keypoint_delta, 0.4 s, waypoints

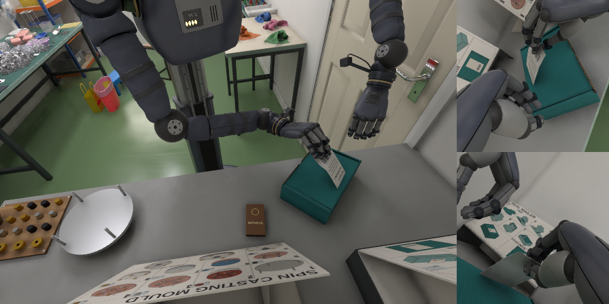R 239 485 447, 53 53 -66, 41 -84 -35, 0, tips 15 42 124, 21 52 125, 4 55 124, -12 52 121, -28 51 110. L 350 477 523, 3 100 4, 51 -5 86, 8, tips 15 -36 124, 21 -59 125, 4 -59 125, -13 -59 122, -28 -61 109. Base. Camera 634, -6 71 70, 100 9 0

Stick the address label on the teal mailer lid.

R491522508492512506494514505t502510496i499492497m500497499l500500500 L469515448503501504498501496t500501500i500500500r500500500l500500500 B500500500
